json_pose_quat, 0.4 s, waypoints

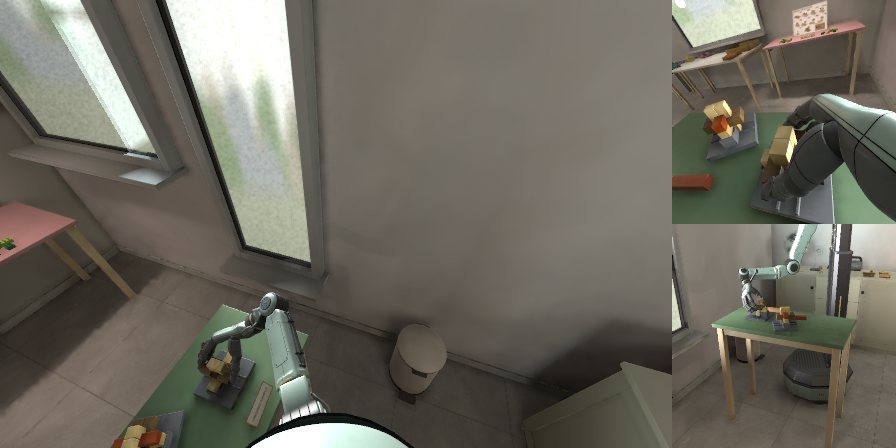R 426 339 850, -69 27 -68, 41 91 -5, 106, tips 19 0 149, 27 116 150, 6 134 147, -17 127 143. Base. Head -4 40. Camera 115 -5 1683, 76 -5 -64, -6 -100 0
{"arm": {"position": [0.426, 0.339, 0.850], "rotation": [0.398, -0.202, -0.893, -0.059], "gripper": 0.106, "thumb": [0.019, 0.000, 0.149], "index": [0.027, 0.116, 0.150], "middle": [0.006, 0.134, 0.147], "ring": [-0.017, 0.127, 0.143]}, "base": [0.000, 0.000, 0.000], "head": [-0.063, 0.699]}

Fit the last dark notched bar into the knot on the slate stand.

{"arm": {"position": [0.426, 0.339, 0.838], "rotation": [0.399, -0.202, -0.893, -0.059], "gripper": 0.091, "thumb": [0.020, 0.011, 0.150], "index": [0.027, 0.105, 0.151], "ring": [-0.017, 0.127, 0.142]}, "head": [-0.063, 0.702]}
